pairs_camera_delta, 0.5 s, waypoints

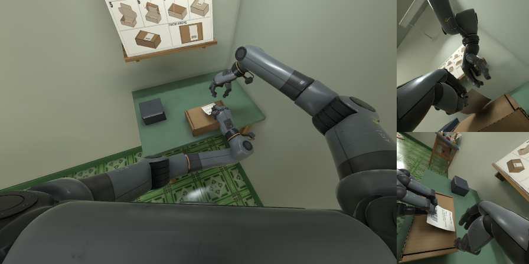R 108 -189 706, 1 53 85, -98 -16 11, 30, tips 17 23 124, 26 70 125, 6 70 124, -13 40 67. L 86 -97 672, -41 -39 83, 25 83 51, 0, tips 17 -43 122, 24 -56 124, 6 -55 124, -14 -42 56. Base. Head 2 58. Camera 1446, 0 -53 -85

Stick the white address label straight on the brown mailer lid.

R: position x=-34 y=+26 z=+11 rotation rx=+0.0 ry=-1.1 rz=-1.8 grip=+1 thumb thumb_x=+0 thumb_y=+0 thumb_z=+0 index index_x=+0 index_y=+0 index_z=+0 middle middle_x=+0 middle_y=+0 middle_z=+0 ring ring_x=+0 ring_y=+0 ring_z=+0 | L: position x=+3 y=+21 z=+20 rotation rx=-0.2 ry=+0.0 rz=+0.0 thumb thumb_x=+2 thumb_y=-9 thumb_z=-4 index index_x=+0 index_y=+5 index_z=-2 middle middle_x=+0 middle_y=+4 middle_z=-2 ring ring_x=+0 ring_y=+0 ring_z=+0 | base forward=+0 left=+0 turn_left=+0.0 | head pan=-0.1 tilt=-0.1
